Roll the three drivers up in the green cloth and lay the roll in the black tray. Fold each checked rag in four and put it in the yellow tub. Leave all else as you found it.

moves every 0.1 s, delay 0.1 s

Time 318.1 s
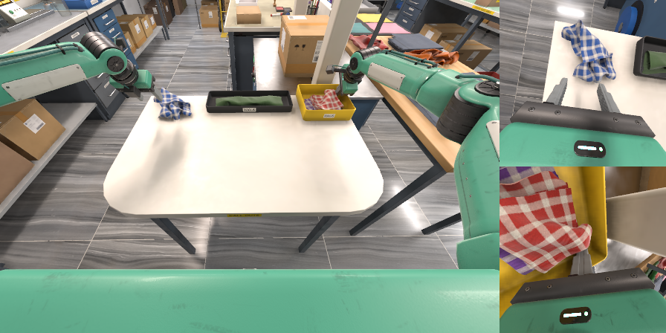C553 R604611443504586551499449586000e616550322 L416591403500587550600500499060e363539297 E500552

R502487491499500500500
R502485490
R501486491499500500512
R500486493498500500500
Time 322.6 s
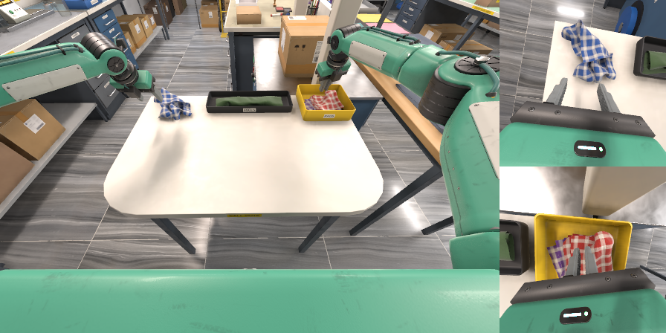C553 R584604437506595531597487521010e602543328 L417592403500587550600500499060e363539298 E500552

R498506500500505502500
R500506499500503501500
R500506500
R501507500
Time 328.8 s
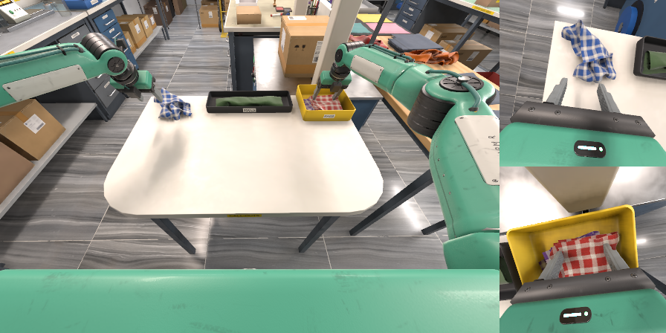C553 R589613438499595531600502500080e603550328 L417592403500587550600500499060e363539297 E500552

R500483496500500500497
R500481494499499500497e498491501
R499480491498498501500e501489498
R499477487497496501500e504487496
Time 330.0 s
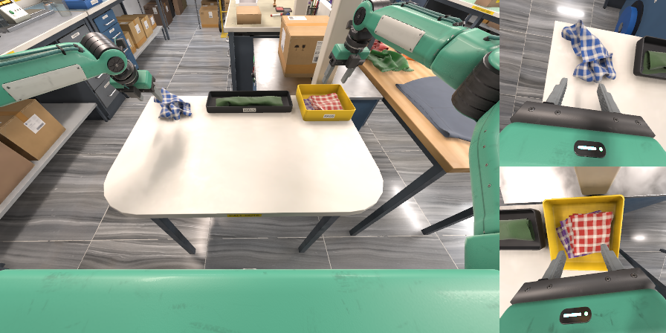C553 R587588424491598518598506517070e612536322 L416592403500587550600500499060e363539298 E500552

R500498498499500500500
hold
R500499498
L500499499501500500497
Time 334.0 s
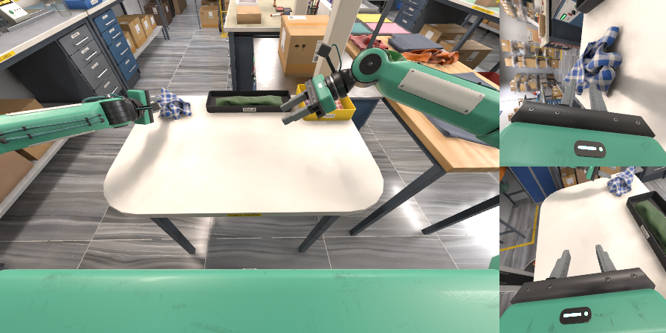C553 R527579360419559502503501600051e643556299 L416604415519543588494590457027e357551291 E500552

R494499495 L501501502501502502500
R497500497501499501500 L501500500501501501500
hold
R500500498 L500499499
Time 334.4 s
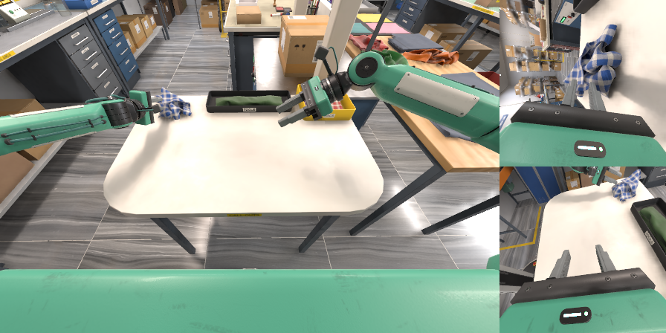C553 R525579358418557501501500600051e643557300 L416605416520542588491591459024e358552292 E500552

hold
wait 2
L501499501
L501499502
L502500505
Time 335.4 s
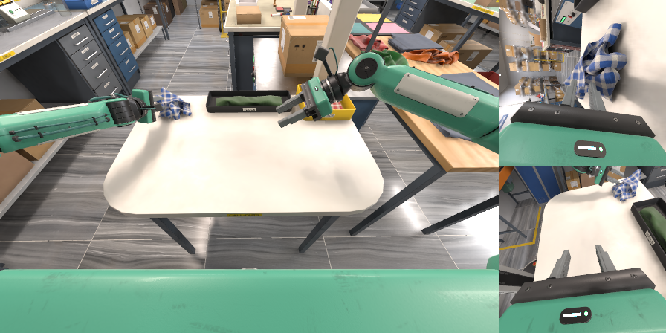C553 R525580358418557501501500600051e643557300 L417605420520542588491591459024e361551296 E500552

L502500511
L502501510
L502499509
L502499506
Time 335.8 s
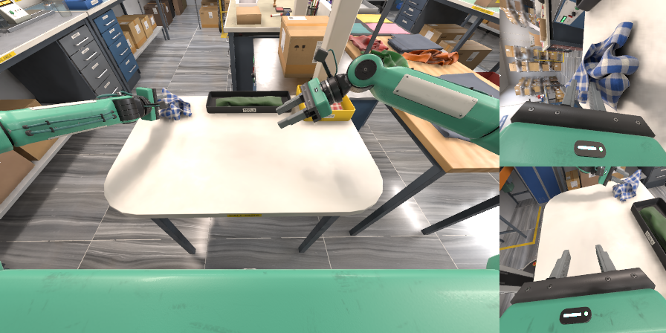C553 R525580358418557501501500600051e643557299 L418606425520542588491591459024e364551300 E500552

L501499503
L500499501
hold
hold
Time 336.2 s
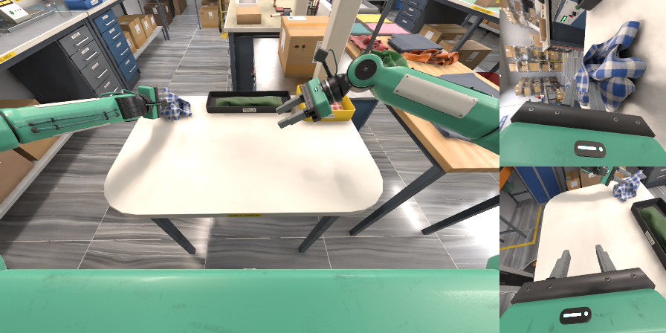C553 R525580358418557501501500600051e643557299 L418606427520542588491591459024e365551301 E500552

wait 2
L501498500500500500494
L501499501500500500490
L501499502
L501499502
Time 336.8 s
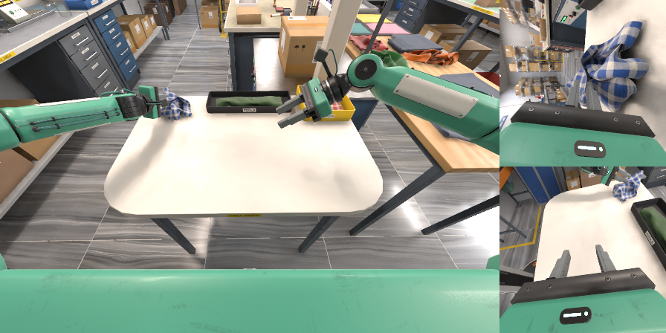C553 R525580358418557501501500600051e643557299 L419606428520542588491591459014e365551301 E500552

hold
hold
L500499498500500500486
hold
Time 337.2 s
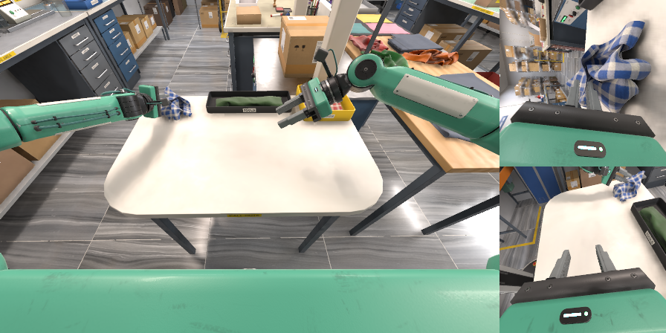C553 R525580358418557501501500600051e643557299 L419606428520542588491591459002e365551302 E500552

L501499499
hold
hold
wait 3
L500496499
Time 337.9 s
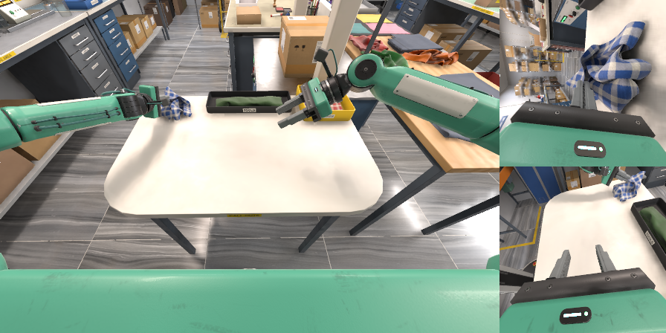C553 R525580358418557501501500600051e643557299 L419606428520542588491591459002e365551302 E500552

L500492498499500500500
L500486497497499501500
L500481496496499501500
L500478496496499501500
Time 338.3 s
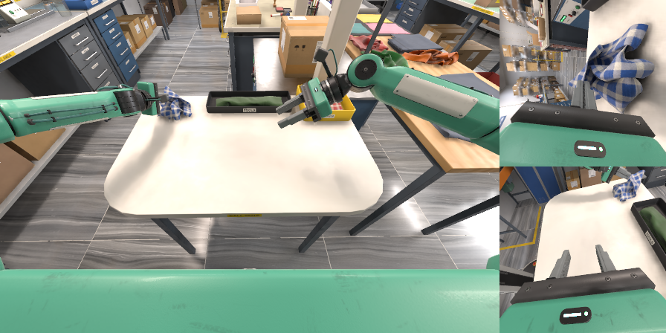C553 R525580358418557501501500600051e643557299 L419600427518546587491589455002e366544302 E500552

L500476496495498501500e507471502
L500475495494498501500e506473500
L500475494494498501500e505476499
L501475493494499501500e504480498
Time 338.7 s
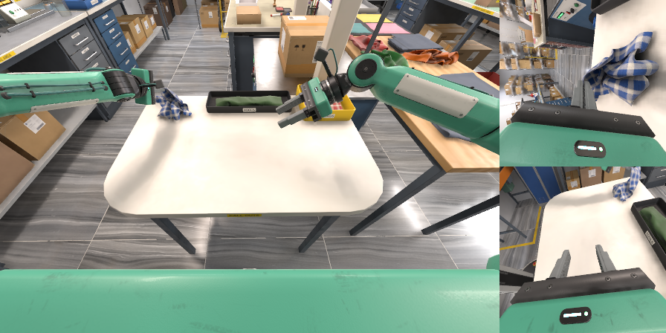C553 R525580358418557501501500600051e643557299 L418591425516552584491585448002e367533301 E500552

L503475492494499501500e503485498
L505474490493498501500e501492498
L507472488492498501500e500496499
L510471486491498501500e502493500
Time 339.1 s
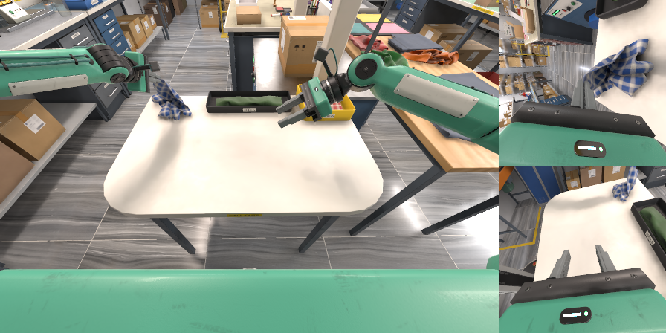C553 R525580358418557501501500600051e643557299 L420581422513561578490579440002e367528299 E500552

L512470485491498501500e506485501
L514470484491498501500e509481502
L515470483490498501500e510480502
L515471482490497502500
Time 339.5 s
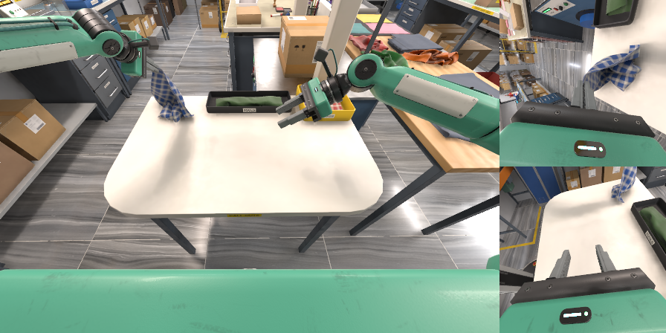C553 R525580358418557501501500600051e643557299 L426568415510571569491570429002e369521298 E500552

L515472481491497502500
L515475481491498501500
L516476482491498500500
L517478481491498501500
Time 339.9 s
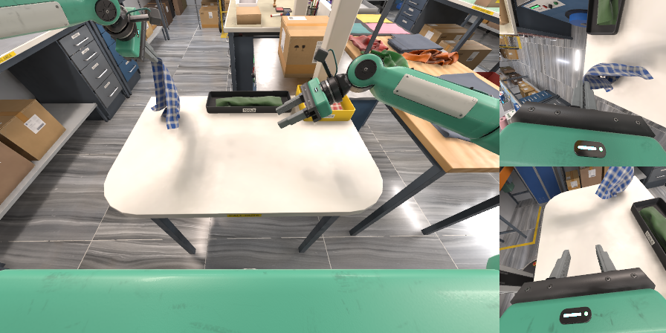C553 R525580358418557501501500600051e643557300 L432558407506580559492560420002e373514299 E500552

L518479479492498501500e514483503
L522479477491498500500e515482502
L524478475491498500500e516482504
L527478473491498500500e517483504
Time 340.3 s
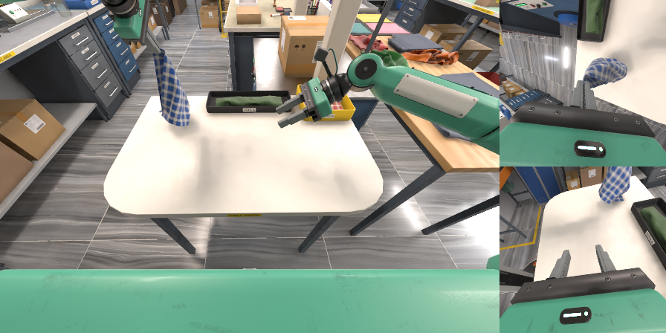C553 R525580358418557501501500600051e643557300 L441549398504587549494549413002e379506299 E500552

R500499499 L528479472491498500500e518483504
L529479471490498500500e520484505
L529479472490499500500e520484505
L529481473491499500500
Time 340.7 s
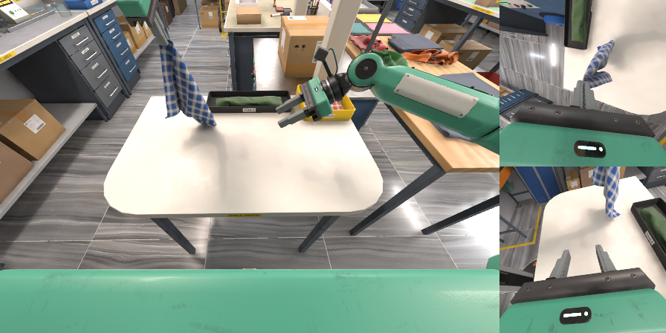C553 R525580358418557501501500600051e643557300 L453540386502593537496537407002e386498299 E500552

L527483473492498501500
L526484475493498501500
L524485477493499500500
L520488480494499499500e516490503
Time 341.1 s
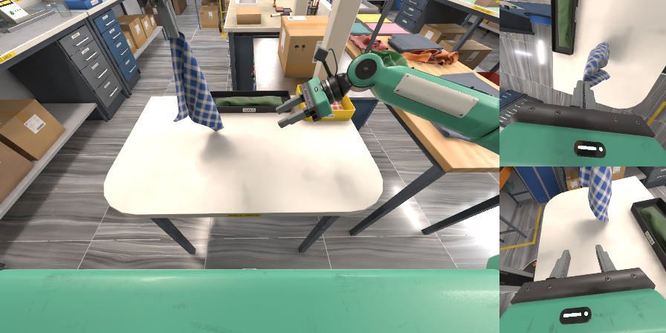C553 R525580358418557501501500600051e643557300 L464533375500596526498526404002e393493301 E500552

L516490484495499500500
L511493488497499500500
L507495492498499500500
hold
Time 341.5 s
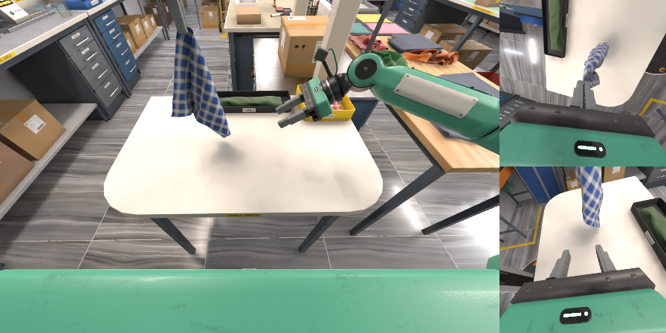C553 R525580358418557501501500600051e642557300 L470530370500598521499521402002e397490301 E500552

L500499498499500500500
hold
hold
hold
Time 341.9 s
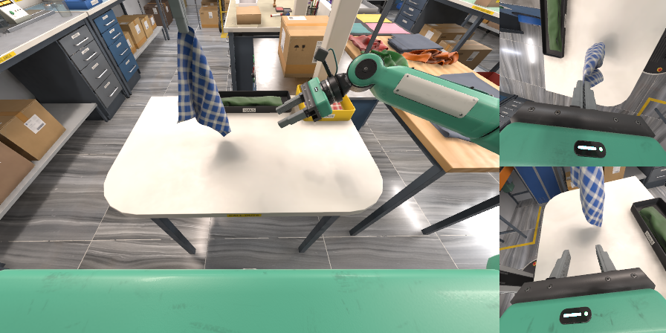C553 R525580358418557501501500600051e643557300 L470530370500598521499521402002e397490301 E500552

hold
L498499499
hold
hold
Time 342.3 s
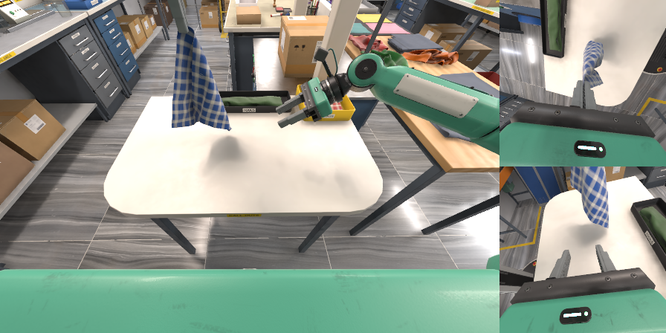C553 R525580358418557501501500600051e643557300 L470530370500598521499521402002e397490301 E500552

hold
hold
hold
hold
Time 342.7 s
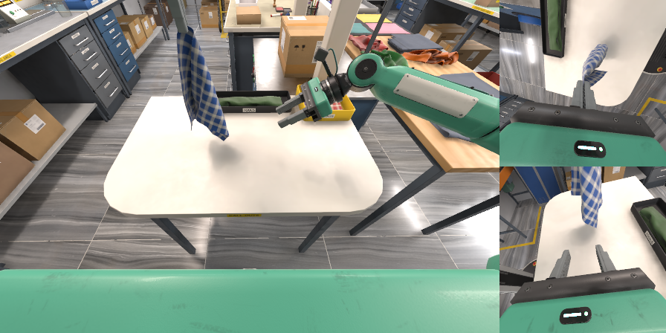C553 R525580358418557501501500600051e643557300 L470530370500598521499521402002e397490301 E500552

hold
hold
hold
hold
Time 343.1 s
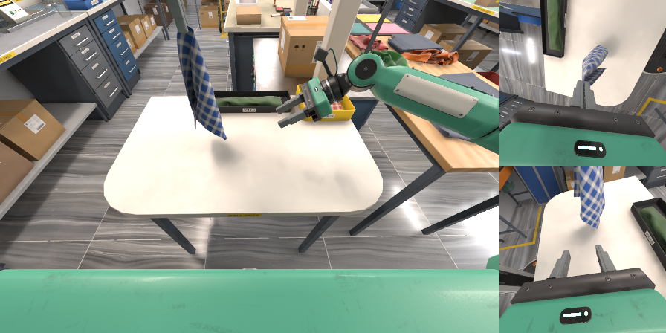C553 R525580358418557501501500600051e643557300 L470530370500598521499521402002e397490301 E500552

hold
hold
hold
hold
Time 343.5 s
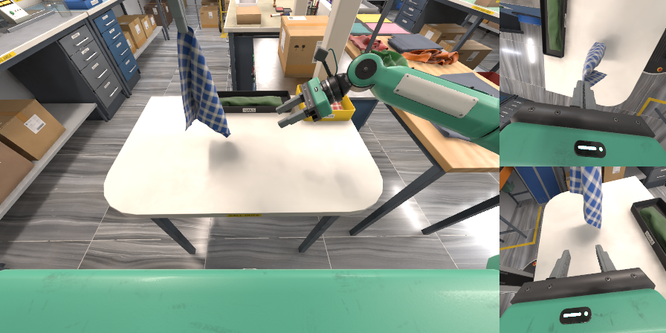C553 R525580358418557501501500600051e643557300 L470530370500598521499521402002e397490301 E500552

hold
hold
hold
hold
